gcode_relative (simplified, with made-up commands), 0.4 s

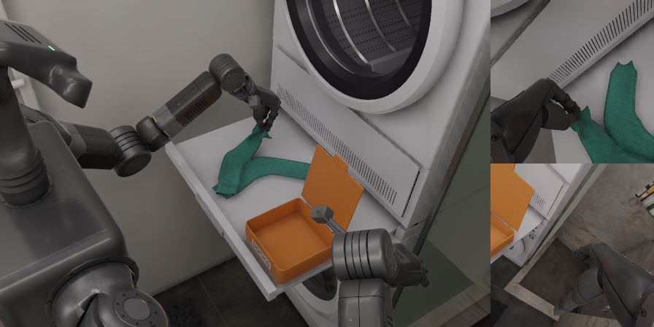R 431 -296 199, 0 0 -100, 100 0 0, 96, tips 15 -12 123, 21 106 124, 4 106 125, -13 107 122, -28 104 102. L 604 265 86, 0 0 -100, -99 11 0, 0, tips 15 -38 125, 22 -51 126, 7 -50 126, -13 -47 121, -28 -49 109. Base. Camera -19 -526 932, 41 58 -70, 82 -57 1

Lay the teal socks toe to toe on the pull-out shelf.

T1 G91 G1 X0.1 Y-0.4 Z-0.2
T2 G91 G1 X4.0 Y-63.0 Z15.6 A-0.5 B-1.9 C-13.6 S0.1
